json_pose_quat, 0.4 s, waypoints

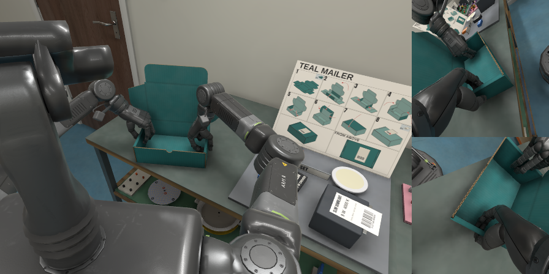R 581 -119 823, -4 -46 -89, 5 89 -46, 12, tips 16 35 122, 23 61 125, 7 63 125, -10 43 56, -22 41 51. L 583 121 843, 3 0 -100, -6 100 0, 4, tips 15 -37 124, 24 -55 124, 6 -56 123, -11 -43 55, -22 -42 51. Base. Camera -83 -154 1441, 76 5 -65, 8 -100 3
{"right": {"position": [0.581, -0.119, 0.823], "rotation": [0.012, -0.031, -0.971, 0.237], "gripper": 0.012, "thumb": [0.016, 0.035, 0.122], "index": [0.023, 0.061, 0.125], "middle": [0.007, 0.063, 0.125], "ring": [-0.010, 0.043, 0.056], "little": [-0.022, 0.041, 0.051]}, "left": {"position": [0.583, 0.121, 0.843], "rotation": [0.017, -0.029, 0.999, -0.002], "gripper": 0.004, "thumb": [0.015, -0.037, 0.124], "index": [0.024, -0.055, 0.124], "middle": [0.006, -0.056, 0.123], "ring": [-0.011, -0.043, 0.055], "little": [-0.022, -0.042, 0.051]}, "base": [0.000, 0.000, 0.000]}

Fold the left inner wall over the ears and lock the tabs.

{"right": {"position": [0.581, -0.119, 0.822], "rotation": [0.012, -0.030, -0.971, 0.238], "gripper": 0.001, "thumb": [0.017, 0.044, 0.121], "index": [0.023, 0.057, 0.124], "middle": [0.007, 0.058, 0.123], "little": [-0.021, 0.041, 0.051]}, "left": {"position": [0.584, 0.121, 0.843], "rotation": [0.014, -0.029, 0.999, -0.002], "gripper": 0.001, "thumb": [0.020, -0.066, 0.111], "index": [0.021, -0.044, 0.120], "middle": [0.005, -0.048, 0.119], "ring": [-0.010, -0.043, 0.056]}}
